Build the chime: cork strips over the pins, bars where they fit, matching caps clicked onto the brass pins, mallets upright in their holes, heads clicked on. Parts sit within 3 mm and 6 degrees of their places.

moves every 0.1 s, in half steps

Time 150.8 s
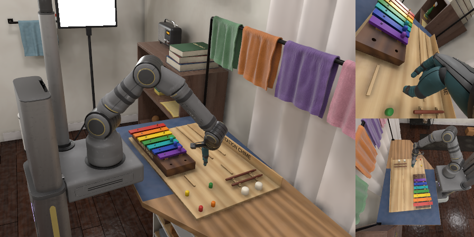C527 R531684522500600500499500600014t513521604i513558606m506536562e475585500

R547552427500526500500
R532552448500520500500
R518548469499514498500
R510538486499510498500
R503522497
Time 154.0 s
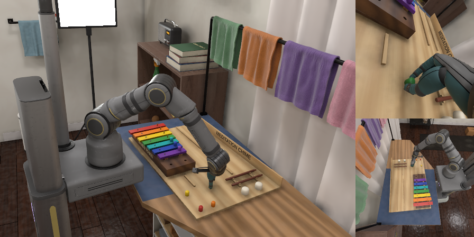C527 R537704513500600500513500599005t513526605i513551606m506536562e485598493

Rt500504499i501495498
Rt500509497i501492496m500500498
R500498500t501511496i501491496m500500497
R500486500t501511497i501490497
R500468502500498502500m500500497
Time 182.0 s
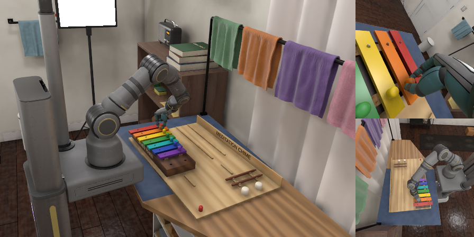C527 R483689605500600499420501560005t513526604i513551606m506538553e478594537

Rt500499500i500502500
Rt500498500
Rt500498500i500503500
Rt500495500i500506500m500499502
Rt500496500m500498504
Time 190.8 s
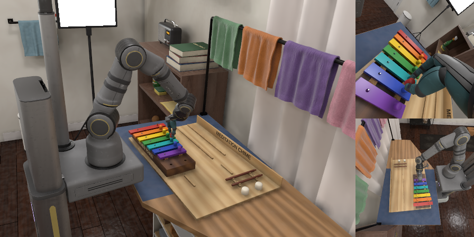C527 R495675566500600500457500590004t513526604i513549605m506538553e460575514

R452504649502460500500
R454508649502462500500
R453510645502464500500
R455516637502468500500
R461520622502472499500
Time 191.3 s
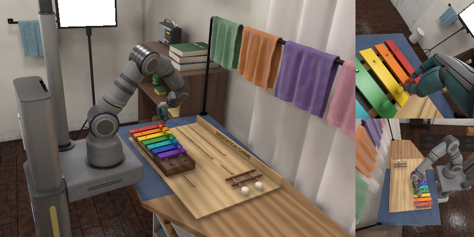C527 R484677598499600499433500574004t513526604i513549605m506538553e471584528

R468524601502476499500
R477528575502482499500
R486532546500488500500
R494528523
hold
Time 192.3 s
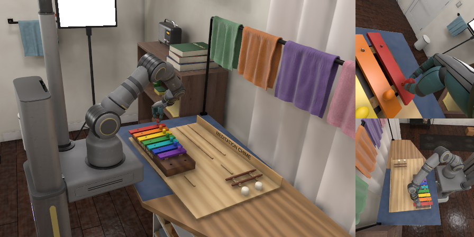C527 R478684615500600500424500565004t513526604i513549605m506538553e475594540

hold
R501498496
hold
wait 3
R500500500497500497500
R500502502493500494500
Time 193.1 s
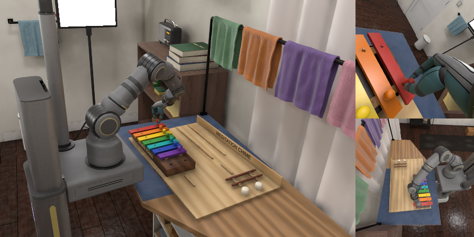C527 R479684614500600499424501565004t513526604i513549605m506538553e475594540

R499504504490500491500
R497506503490500491500
R498506501492500492500
R500508498
R500508498
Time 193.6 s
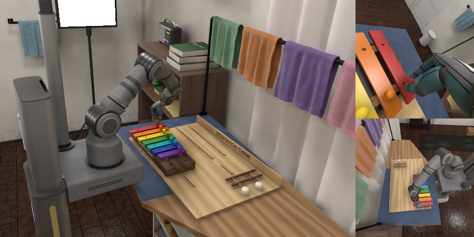C527 R478686615506600493424509564004t513526604i513549605m506538553e473594543

R500510498
R500510498
R502512499
R502512499
R502512499
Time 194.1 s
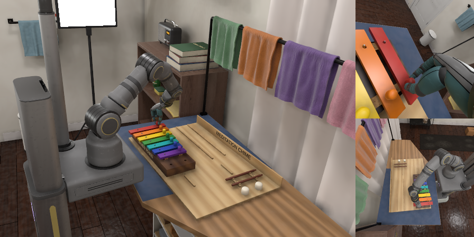C527 R478688615506600493424509564004t513527604i513550605m506538553e473595544

R503510497
hold
hold
R502498499
hold
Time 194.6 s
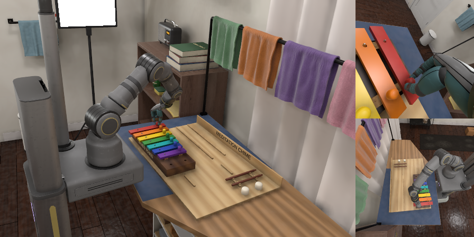C527 R478689615506600493424509564004t513527604i513550605m506538553e474595544

hold
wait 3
Rt500506498i501494498
Rt500502500i500498500
Rt500499500i500501500
Rt500498500i500501500
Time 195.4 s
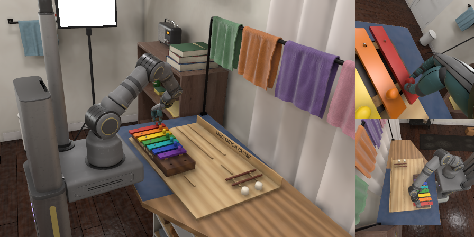C527 R478689615506600493424509564006t513526604i513551606m506538553e474595544

Rt500498500i500501500
R500500498t500497500i500502500
Rt500495500i500506500m500500502
Rt500496500i500507499
Ri500504500m500499506
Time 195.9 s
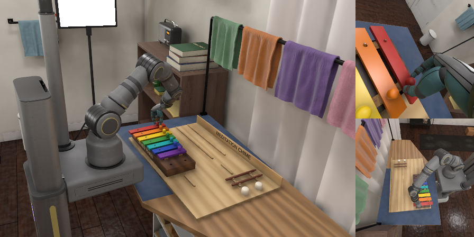C527 R478689615506600493424509564014t513521604i513557605m506537555e474595544

Rm499499506
R500496498501500502500m499499506
R502488499505500505500m500500502
R503478497509500506500m500500502
R503470495512500509500
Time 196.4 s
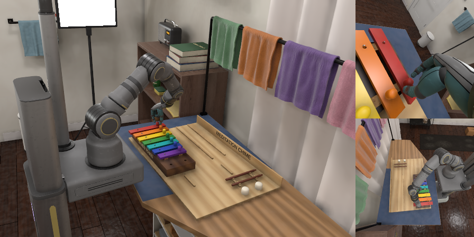C527 R478687615503600496424505565014t513520604i513558606m505536561e474595543

R503470495512500509500
hold
hold
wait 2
R500498498
Rt500503500i500495500
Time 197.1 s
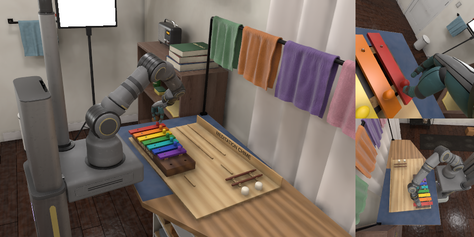C527 R479684614500600500424500565014t513520604i513558606m505536562e475594539

Rt500505500i500494500
Ri500494500
Rt499504500i500493500
Rt499504500i500493500
Rt500504500i501493500
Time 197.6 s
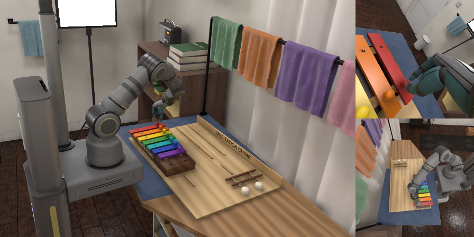C527 R479684614500600500424500565003t512527604i513548606m505536562e475594539

Rt500504500i501493499
Rt500504500
Rt500504500
R500504500t500505500
R500508500t500505500
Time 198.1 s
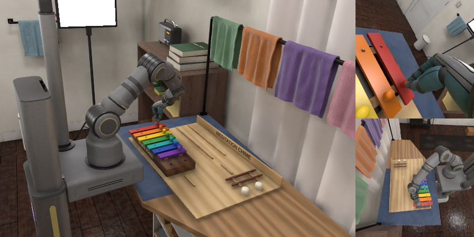C527 R478684614500600500424500565000t513532605i514543605m505536562e475594539

R500514500t500505500
R502514500t501504499i501496499
R502514499t500505498i501494498m500500498
R502518499
R502520499m500500497
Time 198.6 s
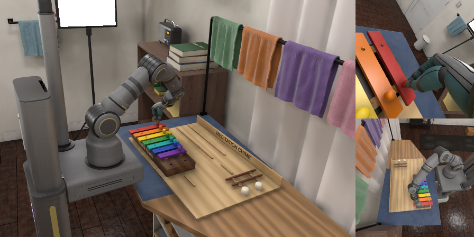C527 R478686615500600501424499565000t512533605i514543606m505536560e476595540

R502522499
Rm500500498
R505522497498500500500
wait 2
R505502497
R505486495
R512484478498504500500
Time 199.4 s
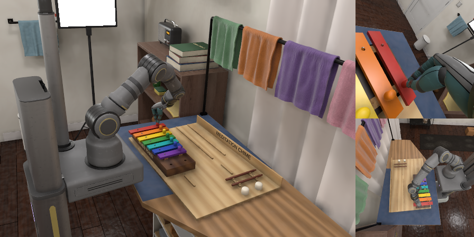C527 R478685615500600500424500565000t512534604i514543606m505536558e476595540

R520484462500508500500t501504499
R523490448500510500500m500501499
R525496449500510500500
R517504463
R509510482500504500500
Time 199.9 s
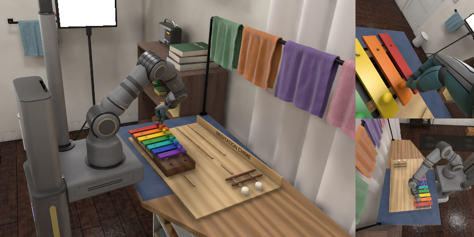C527 R483684606500600500428500569000t512534605i514542605m505537557e476590533

R503514495
R500516498
R500516498
R502518499
R503522497
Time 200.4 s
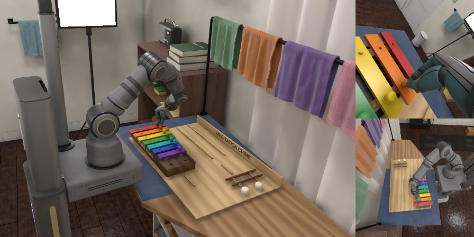C527 R483685605500600501428500570000t512533605i514542605m505537557e477591533

R505524497
hold
hold
hold
R505504495
R506490493
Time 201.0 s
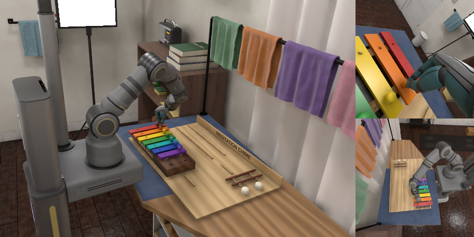C527 R483685605500600501428499570000t512533605i514541605m505537557e477591533

R512486478498504501500
R518486461500508500500
R523490448500510500500
R524496446500510500500
R517502463
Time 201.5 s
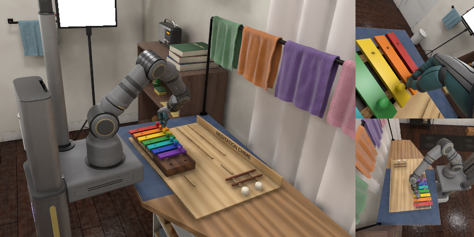C527 R486683598500600500432500573000t513533605i514542605m505537557e475588528

R509510482500504500500
R503514495
R500516498
R500516498
R500518498
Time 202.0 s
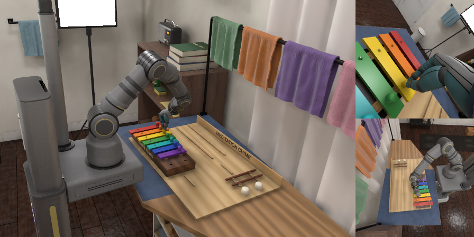C527 R487685595500600501433499575000t513533605i514542605m505537557e476588527

R502522499i501496499
R504524499
hold
R503524497i500498499
Ri499500500m500499502
Rt501505499i500501500m500499503
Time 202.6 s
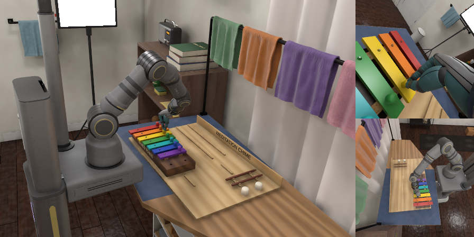C527 R487686596500600501433499575000t512532605i515540604m505537557e477588527

Rm500500503
R505520497m500500503
R505504497
R506490493t500505499
R512486478498504500500m500500501
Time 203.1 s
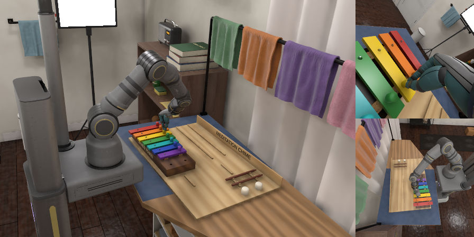C527 R488685595500600501433499575000t512532605i515541605m505536561e476588527

R517486463498508500500i499501500
R521490450500510500500i500501500
R523496450500510500500
R516504463
R509510482
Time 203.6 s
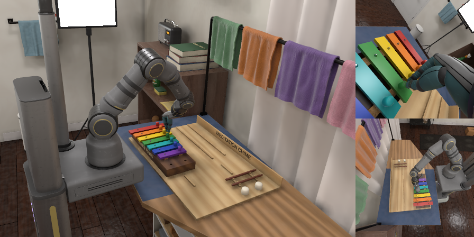C527 R492684586500600500438500579000t512532605i515541605m505536562e475585521

R503514495
R502516499
R502516500
R500518498500502500500
R502522499
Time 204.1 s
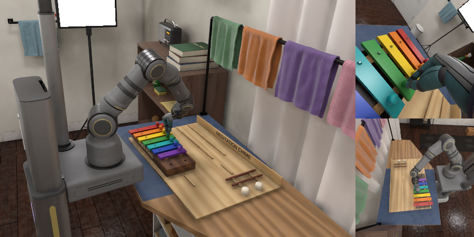C527 R492685586500600500438500579000t512532605i515540605m505536562e476586521

R502522499
R503524497
hold
hold
R503504497
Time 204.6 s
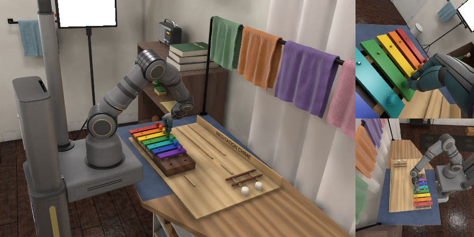C527 R492686586500600501439499579000t512531606i515540604m505536562e476586521

R503488495e487490503
R511486480498504501500
R517486463500508500500
R523492448500510500500
R525496449500510500500
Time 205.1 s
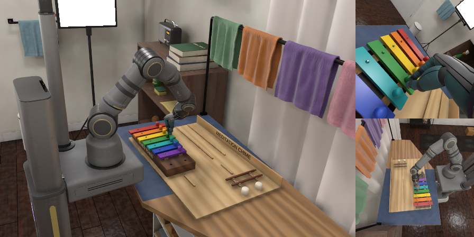C527 R494684581500600500442500581000t512532605i515541605m505536562e473583519

R519502464
R509510482
R503516495
R500518498
R502516500
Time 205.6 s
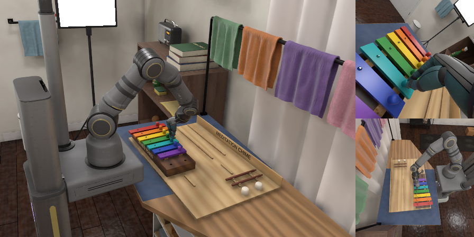C527 R496685576500600500444500583000t512532605i515541605m505536562e474584517

R502518499
R502520499
R502522499
R503524497
hold
hold
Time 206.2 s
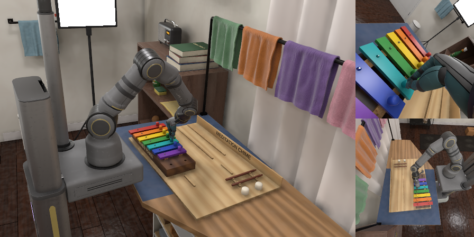C527 R496686577500600501444499583000t512532606i515540605m505536562e475584517

R503504497
R506490493
R511486480498504500500
R517486463500508500500t501505499
R521490450500512500500i500499500
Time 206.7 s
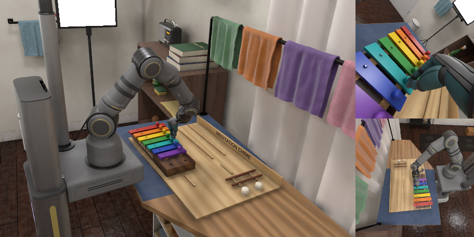C527 R498684572500600500447500585000t512533605i515542605m505536562e473583516

R523496448500512500500t501505499
R515504465t501506498i500498499
R508510484i500496499m500500499
R503516497t501506498
R502516499t501506498i501494498m500500498
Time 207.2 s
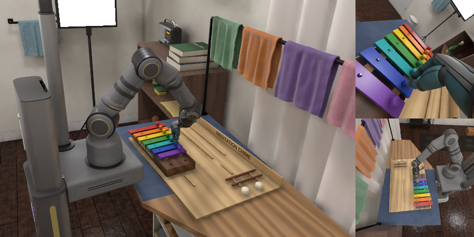C527 R501685567500600500450500587000t512535605i514543606m505536561e473582513

R500516500i501494498m500500498
R500520498m500500498
R502522499m500500498
R503524497
hold
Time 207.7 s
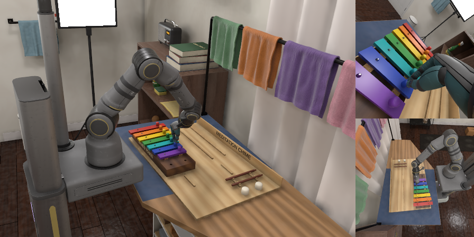C527 R501685567500600501450499587000t512534605i514542605m505536558e474583513

R503524497m500500499
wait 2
R503506497
R504490493
R512486478498504501500
R518486461500508500500
R523492450500510500500
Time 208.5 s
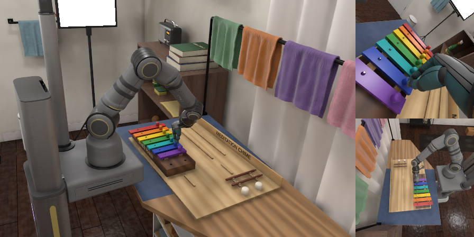C527 R502684564500600500452500588000t512535605i514543605m505536558e472582511

R523498448500510500500
R517504463500508500500
R509510482
R503516495
R502518500
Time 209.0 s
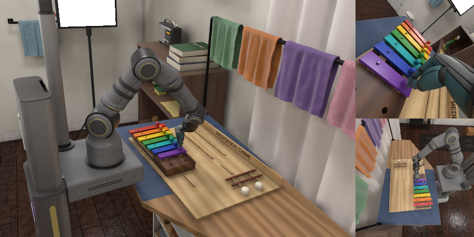C527 R505685557500600501457499590000t512535605i514543605m505536558e472582509

R502516500
R502520500
R502524499
R503526497
R503526497498500501500
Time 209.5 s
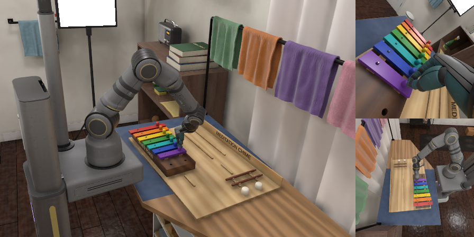C527 R505685558500600501457499590000t512534605i514542605m505536558e473582509

hold
hold
hold
R503508497t501506498i500498499
R505492495498502500500t501499500i499505501m500500502
R519484488496516499500t501491500i499512501m500500504
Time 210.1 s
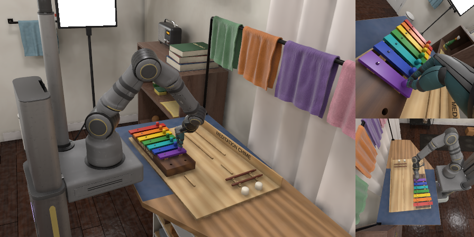C527 R505685557500600501457499590000t512534605i514543605m505536558e473582509

R537478483496534499500t501488500i499514500m500500504
R552482474496552499500m500500503
R561492470497564497500
R564498468495570497500
R564502468495572497500
